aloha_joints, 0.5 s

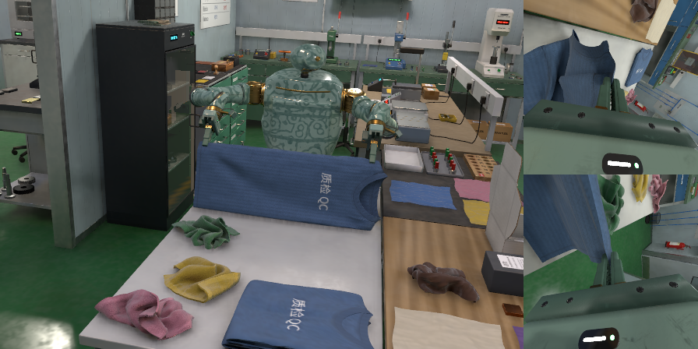R joints 103 46 -81 82 -141 75 -68, 727 -312 1043, 72 -3 -69, 69 -3 72, 4. L joints 87 31 -43 65 71 -87 -48, 771 304 1051, 72 -5 -69, 69 -3 72, 4. Torso joints 251. Base. Camera 2539 157 1599, -93 -13 -34, -15 99 5
[1.510, 0.533, -0.748, 1.129, 1.238, -1.519, -0.840, 0.04, 1.800, 0.806, -1.422, 1.428, -2.466, 1.314, -1.190, 0.03, 0.251, 0.000, 0.000, 0.000]

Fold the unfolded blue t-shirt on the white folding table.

[1.322, 0.675, -0.740, 1.429, 1.212, -1.496, -0.707, 0.01, 1.705, 0.939, -1.440, 1.694, -2.597, 1.296, -0.996, 0.00, 0.251, 0.000, 0.000, 0.000]
